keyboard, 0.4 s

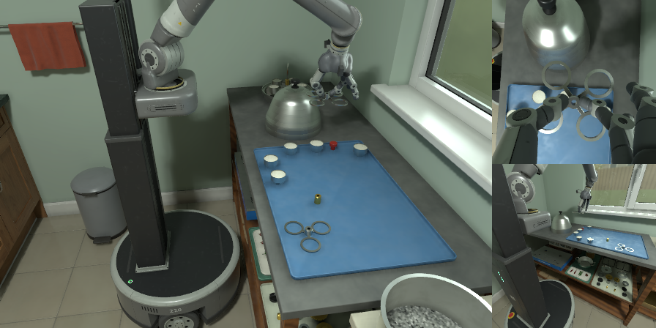R 287 490 1246, -4 94 34, 99 0 13, 15, tips 0 -21 176, 30 95 176, 0 18 178, -30 100 175. Base. Camera 1508, -1 54 84, 100 2 0

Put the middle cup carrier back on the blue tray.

> d21 f32 s86 e11 x14
